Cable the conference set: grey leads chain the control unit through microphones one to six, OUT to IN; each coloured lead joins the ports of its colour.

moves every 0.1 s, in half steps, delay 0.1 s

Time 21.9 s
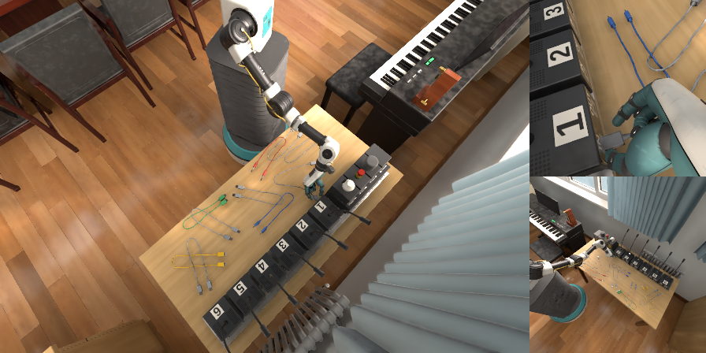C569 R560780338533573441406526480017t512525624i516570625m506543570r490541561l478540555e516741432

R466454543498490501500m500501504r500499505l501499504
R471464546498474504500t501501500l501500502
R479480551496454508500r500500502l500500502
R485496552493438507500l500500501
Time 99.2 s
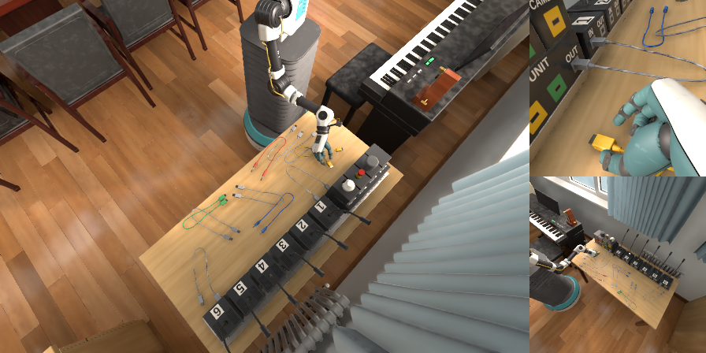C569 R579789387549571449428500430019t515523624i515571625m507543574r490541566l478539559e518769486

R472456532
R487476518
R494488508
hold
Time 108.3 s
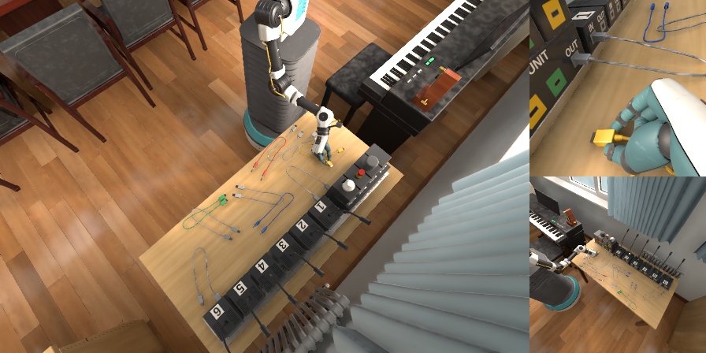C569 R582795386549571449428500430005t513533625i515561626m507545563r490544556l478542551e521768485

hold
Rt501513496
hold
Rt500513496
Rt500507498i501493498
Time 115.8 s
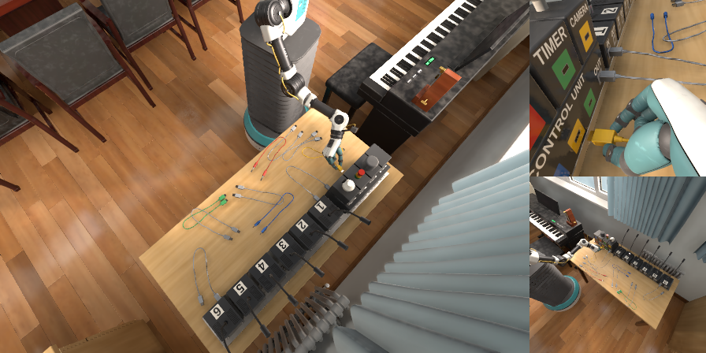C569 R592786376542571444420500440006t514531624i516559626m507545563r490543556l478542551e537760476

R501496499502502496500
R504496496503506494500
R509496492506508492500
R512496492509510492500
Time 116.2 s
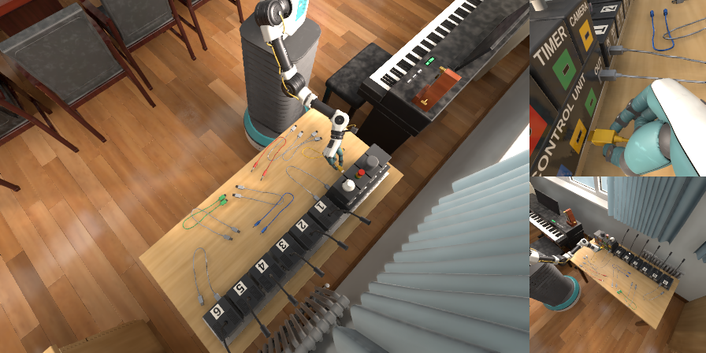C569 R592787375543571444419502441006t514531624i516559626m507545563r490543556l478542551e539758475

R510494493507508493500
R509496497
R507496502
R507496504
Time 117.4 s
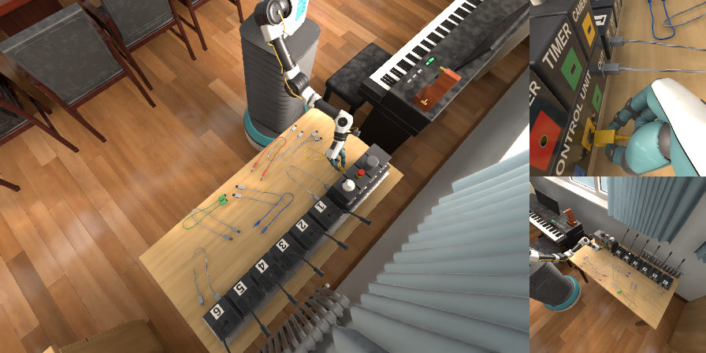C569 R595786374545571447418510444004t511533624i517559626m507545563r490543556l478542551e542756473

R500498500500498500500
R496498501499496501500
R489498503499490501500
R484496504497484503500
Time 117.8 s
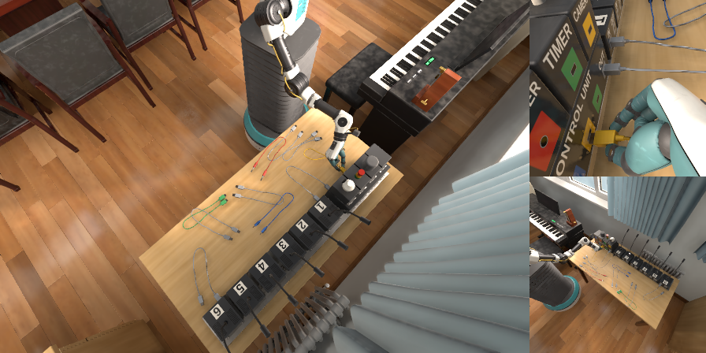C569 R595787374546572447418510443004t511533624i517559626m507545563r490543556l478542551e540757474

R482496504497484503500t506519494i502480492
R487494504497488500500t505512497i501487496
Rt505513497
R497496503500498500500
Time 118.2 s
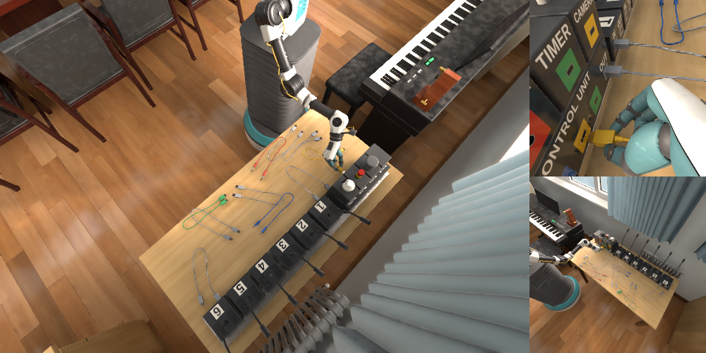C569 R593786374550571450424508436005t514532624i516559626m507545563r490543556l478542551e535759474

Rt502513496
hold
hold
R498496504496500498500
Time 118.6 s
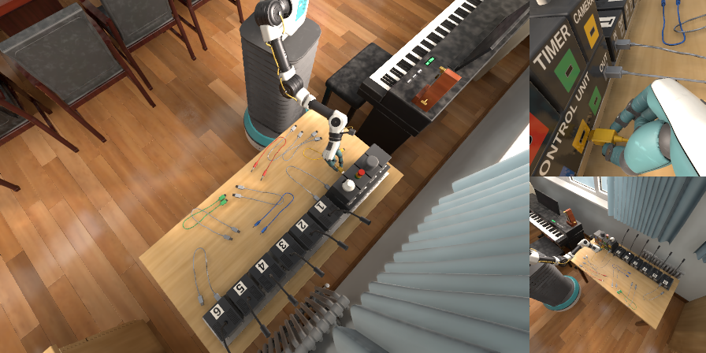C569 R592787374550571451424508435005t515532625i515560626m507545562r490543556l478542551e535759474

R500498506490502498500
R498500507483504497500
R500500508476506495500
R500502508473506495500t500513496
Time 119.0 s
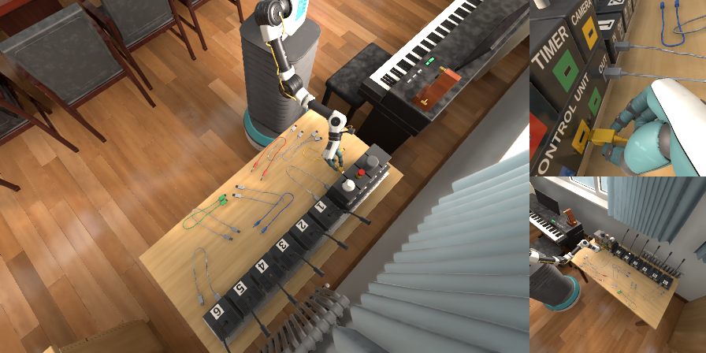C569 R592787374550567445423505436005t515532624i515560626m507545562r490543556l478542551e534761477

R500502508473506495500
R501500507480504497500
R500500506487502498500
R501498504493500498500
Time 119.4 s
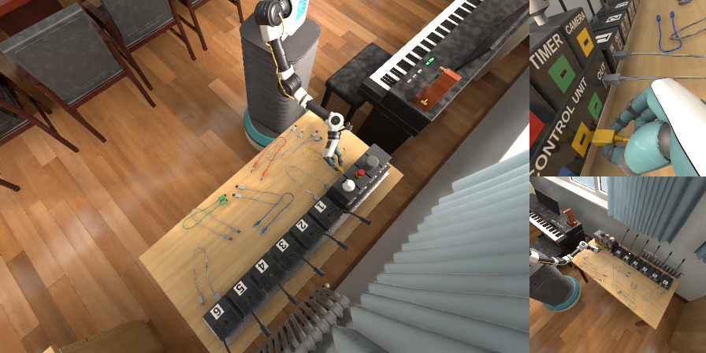C569 R592787375549557434421497439005t513532624i515560626m507545562r490543556l478542551e533762479

Ri503485495
hold
hold
hold
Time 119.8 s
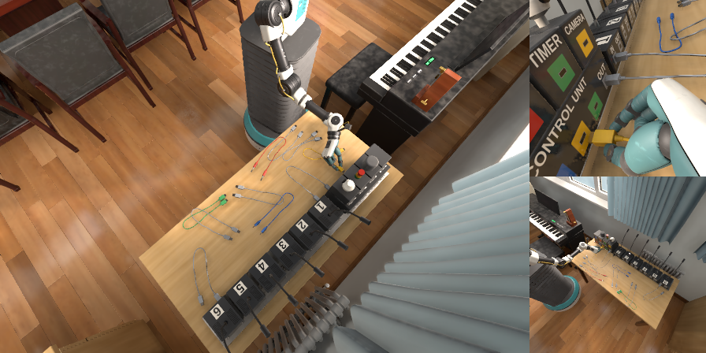C569 R592787375550555433421497439005t513532624i517559626m507545562r490543556l478542551e533763479

hold
R497494503
hold
hold
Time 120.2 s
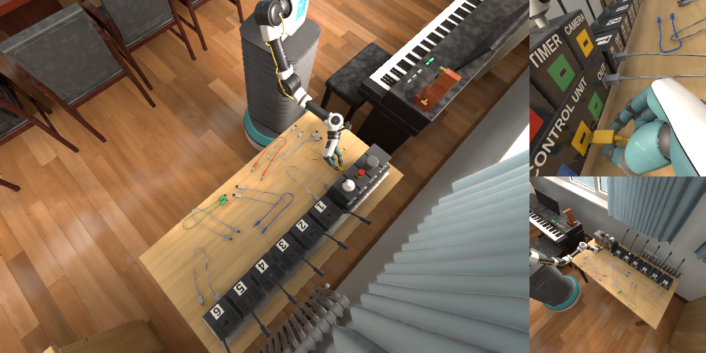C569 R592787375550555433421497439005t513532624i517559626m507545562r490543556l478542551e532763479

R499496501
hold
hold
R500496503503504497500
R501496501507508493500
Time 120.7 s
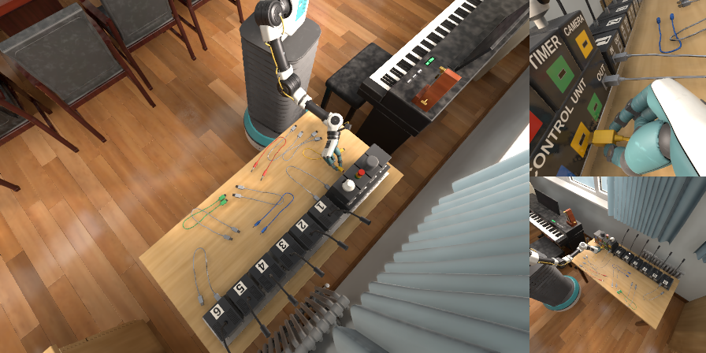C569 R592787375550555433421497439005t513532624i517559626m507545562r490543556l478542551e533763479

R503496503512514486500
R503496503513516482500
R503496503513514485500
R501494501509510489500t503513497i501486495
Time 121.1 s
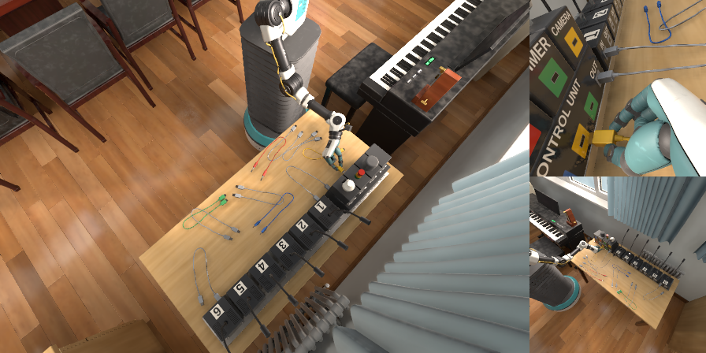C569 R593787375549556433416510447005t513532624i517559626m507545562r490543556l478542551e536761478

R500496503504506496500
hold
R499496501
hold
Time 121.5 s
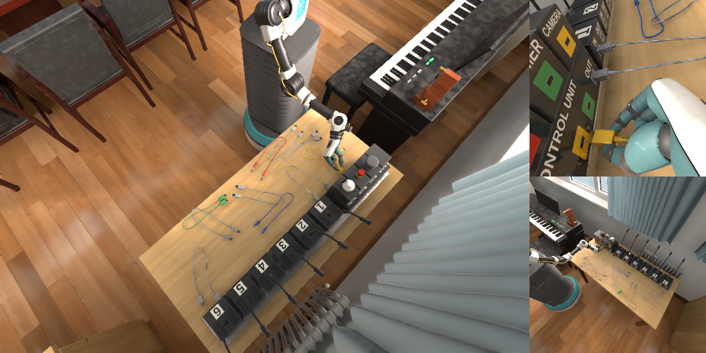C569 R592787375548556433415512449006t513531625i516559626m507545562r490543556l478542551e537761478

hold
R503494500497498503500
R504494499494496506500
R506494497491492511500
R504496496493492513500
R506496497493494510500
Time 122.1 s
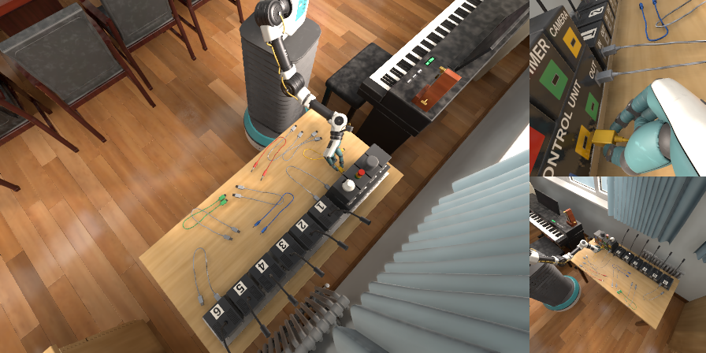C569 R593787374548556432416506446006t513531625i516559626m507545562r490543556l478542551e537760477

R507494499
R508496503
R508496503
R507496502503498497500t502515495i503485494
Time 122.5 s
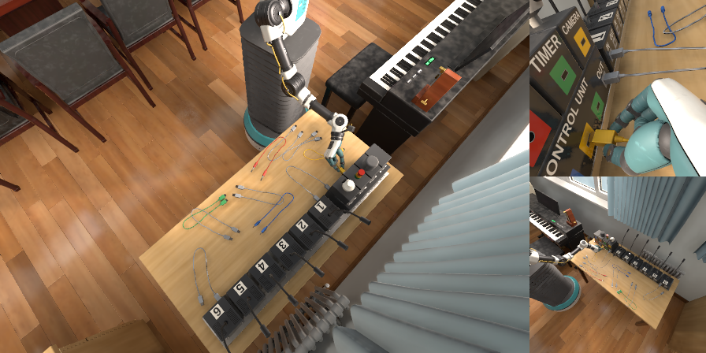C569 R595787374547556432417503445006t513531625i516559626m507545562r490543556l478542551e538760477

R507494499504496496500t502518494i503482493
Rt503520493i504480492
Rt504522492i504478491
Rt504524491i503476489
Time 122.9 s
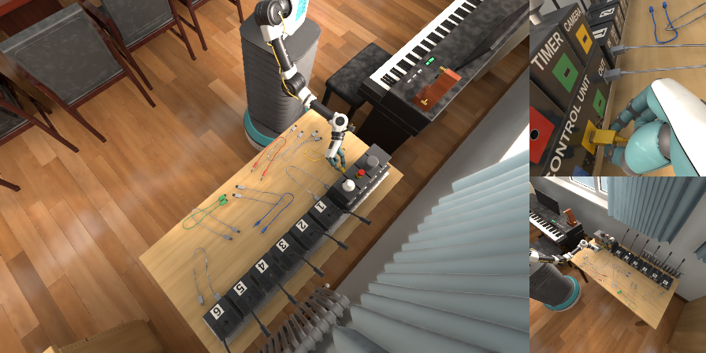C569 R595787374549557434418505444004t513533624i518559626m507545563r490543556l478542551e538760477

Rt505526490i501473488
hold
R504496499499494499500t505527489i502472487
R500498497497488500500
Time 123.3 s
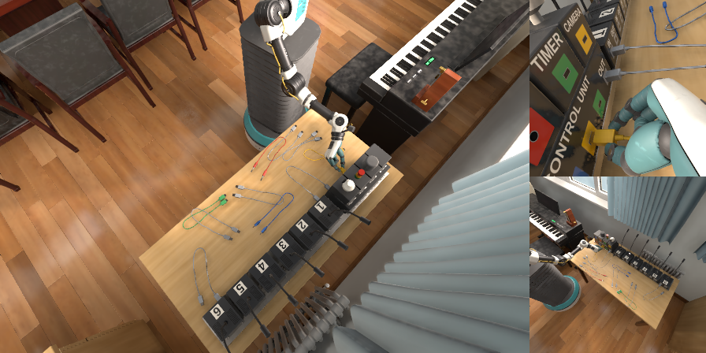C569 R595787374549557434418505444004t512533624i517559626m507545563r490543556l478542551e538760477

R496498496499486499500
R497496494501492499500
R500496494503498494500
R504496496
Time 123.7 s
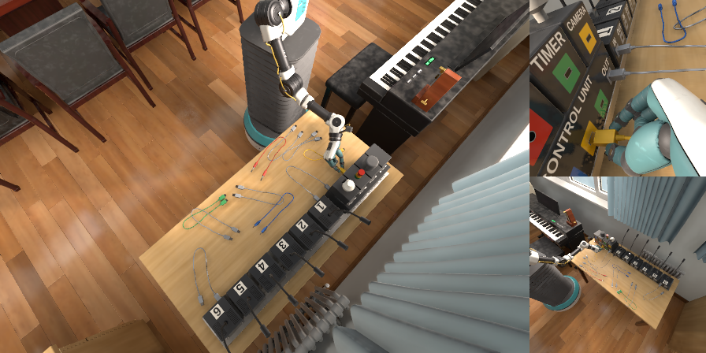C569 R595787373553556437421506439004t511534624i517559626m507545563r490543556l478542551e535761476

R504496496502502496500
R506494497
hold
Rt509526490
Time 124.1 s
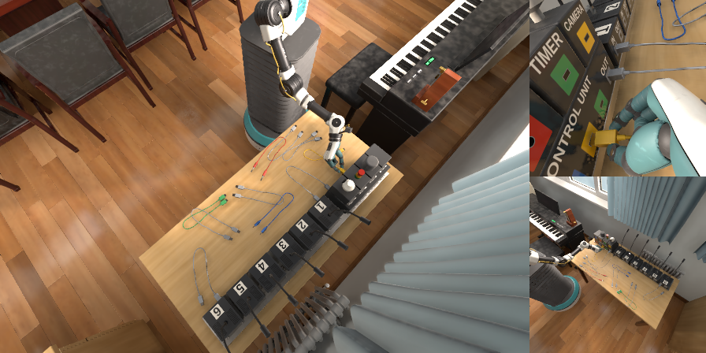C569 R595787373554556437421508440003t510534623i517559626m507545563r490543556l478542551e535760476

hold
hold
R503496500
R499494501497498500500
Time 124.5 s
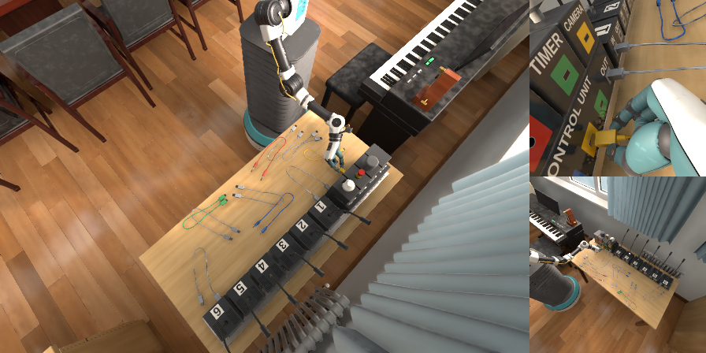C569 R595787373554556437421508440003t510534624i517559626m507545563r490543556l478542551e535760476

R493496504497494503500
R487496510494492506500
R487498510496492507500
R490496510496494504500t506520493i503478491
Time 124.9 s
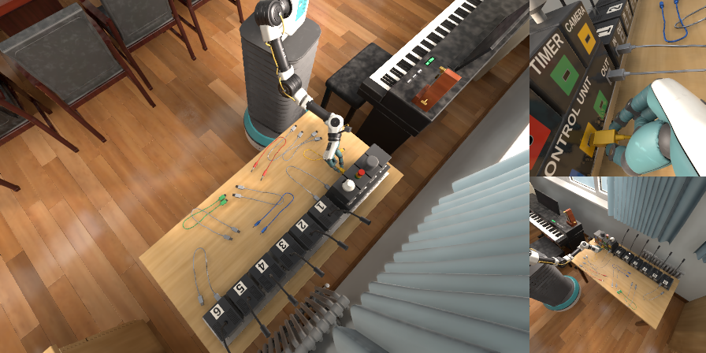C569 R593787373555556438423505437004t511534624i517559626m507545563r490543556l478542551e532762478

R494496506497496503500t505513497i501485495
hold
R499496501
hold
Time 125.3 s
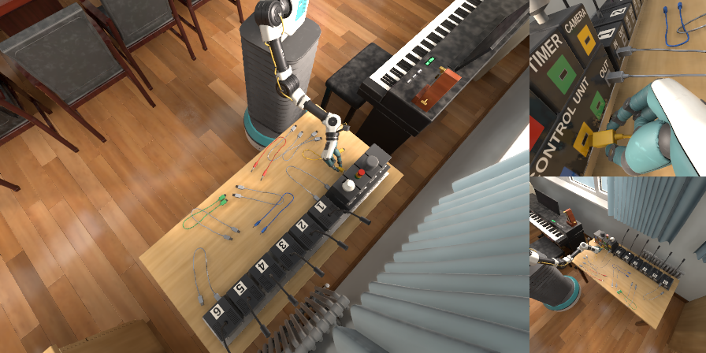C569 R592787374555556438424503435005t512532625i517559626m507545563r490543556l478542551e531763478

hold
R500496503501502499500
R503496503503506497500
R506496503502510496500
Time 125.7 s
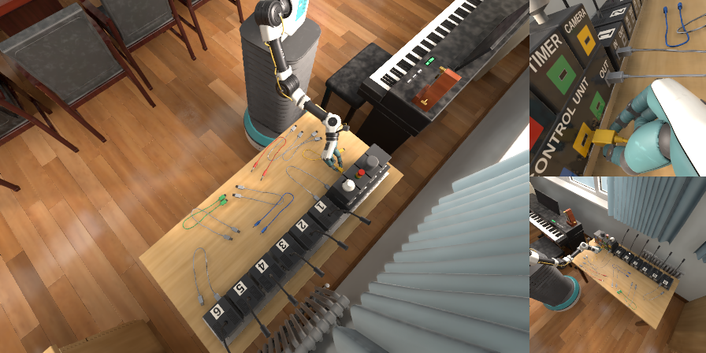C569 R592787374555556438424503435006t513531625i516559626m507545563r490543556l478542551e531763478

R506498503503514494500
R506498503503514494500
R504498502504512496500
R507496502503508497500
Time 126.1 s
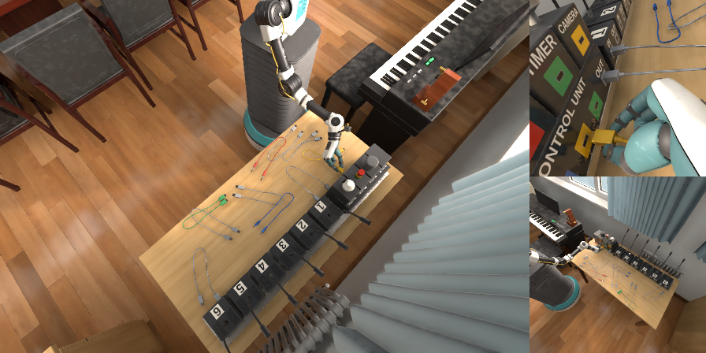C569 R593787374551556435419507442006t513531625i516559626m507545563r490543556l478542551e535761477

R507496502
R508496503
R507496502
R507494502500498497500
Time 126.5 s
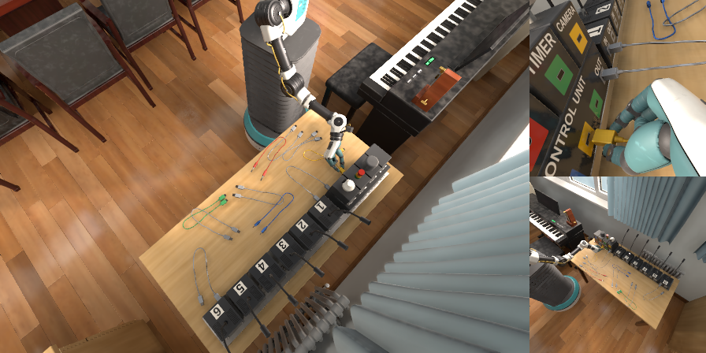C569 R595788374550556434417508444006t513531625i516559626m507545563r490543556l478542551e537760477

R506494500502496496500
R506494500t502518494i503482493
R504496499501498499500t503521493i504480492
Rt503523492i504477491
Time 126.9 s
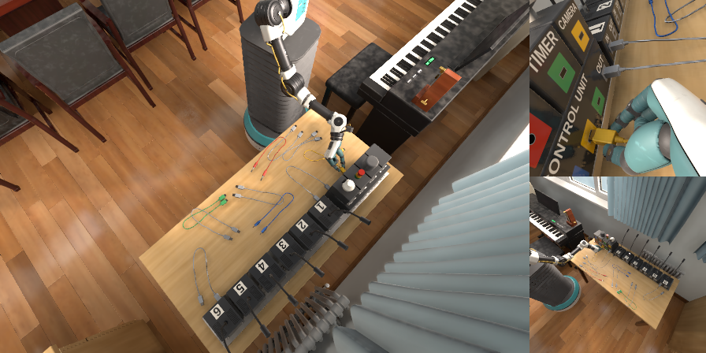C569 R595787374552556435418510443005t513532625i516559626m507545563r490543556l478542551e537760477

Rt504525491i504475489
Rt504527489i502472487
Rt505527489i503471486
R500494497500494500500i504471486
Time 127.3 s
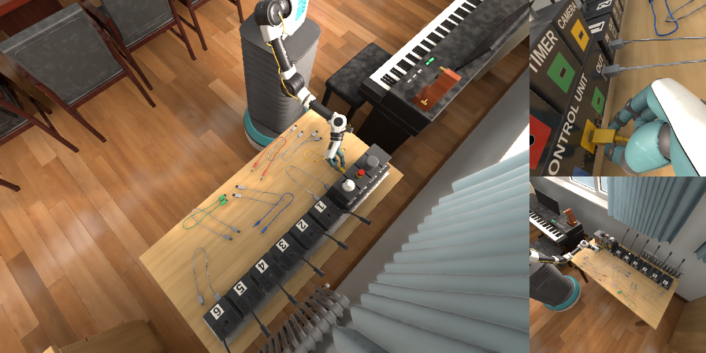C569 R595788374552556436418511443004t512533624i517559626m507545563r490543556l478542551e537760477

R496496496499488501500
R494496494499488499500
R497496494502492496500
R500494494503498494500
